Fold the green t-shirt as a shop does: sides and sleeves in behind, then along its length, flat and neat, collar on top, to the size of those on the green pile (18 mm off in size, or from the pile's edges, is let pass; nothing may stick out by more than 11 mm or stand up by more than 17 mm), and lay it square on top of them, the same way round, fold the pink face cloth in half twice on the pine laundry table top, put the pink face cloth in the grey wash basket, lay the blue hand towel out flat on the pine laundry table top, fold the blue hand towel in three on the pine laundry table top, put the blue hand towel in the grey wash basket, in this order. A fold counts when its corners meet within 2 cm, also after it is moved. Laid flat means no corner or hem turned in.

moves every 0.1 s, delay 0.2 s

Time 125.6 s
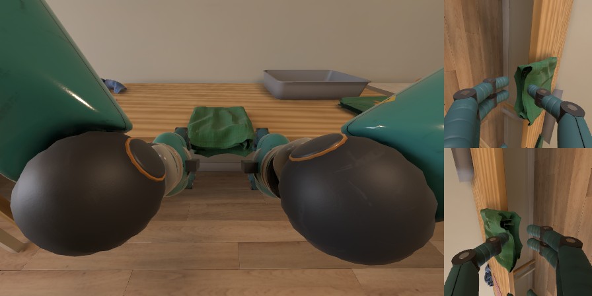C535 R518553314499555584500584445026t500478645i512521646m488521646e585490284 L482552316499555584500416555027t500523645i512479646m488479646e438465292 E500534

hold
hold
hold
hold
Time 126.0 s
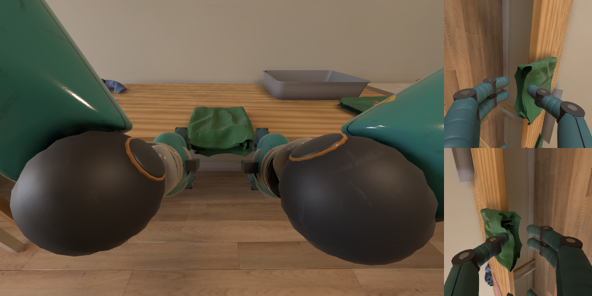C535 R518553314499555584500584445026t500478645i512521646m488521646e585490284 L482552316499555584500416555027t500523645i512479646m488479646e438465292 E500534

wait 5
R501500500500501502500t500495500i500505500m500505500 Lt500505500i500495500m500495500
R502500501500502504500t500487500i500513500m500513500 Lt500513500i500487500m500486500
R503501501500504506500t500479500i500521500m500521500 L500501501t500521500i500479500m500479500
R504502501500505509500t500474500i500526500m500526500 Lt500526500i500474500m500474500
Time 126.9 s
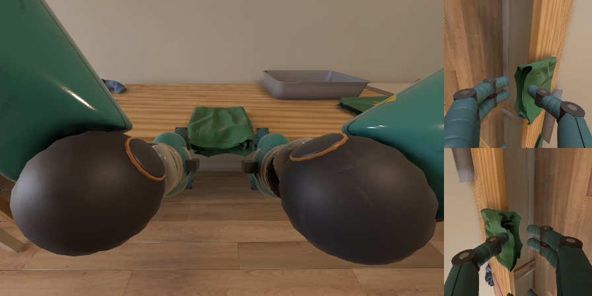C535 R519553314499555584498584445030t500476645i512523646m488523646e585491284 L482552316499555584500416555030t500525645i512477646m488477646e438465292 E500534

R506501502501506511500t500473500i500528500m500528500 L500501501t500526500i500472500m500472500
R507501502501507513500t500471500i500524500m500524500 L501501501t500528500i500472500m500472500
R507502502500508514500t500474499i500523500m500522500 L501501501501500500500t500524500i500477500m500477500
R507502502500508514500t500483499 L500501501t500515500
